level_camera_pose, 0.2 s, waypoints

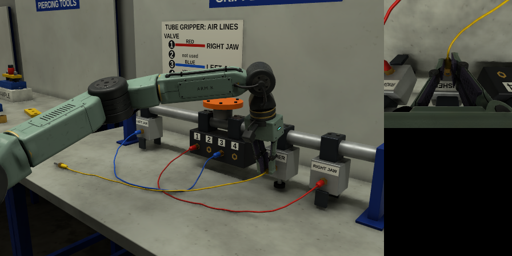R 200 352 928, 16 97 18, -75 0 66, 13. Base. Camera 1263, 0 26 97, 100 0 0
R550588482516597518425500566013 B500500500

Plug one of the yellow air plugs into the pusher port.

R553588485517597519425500566000
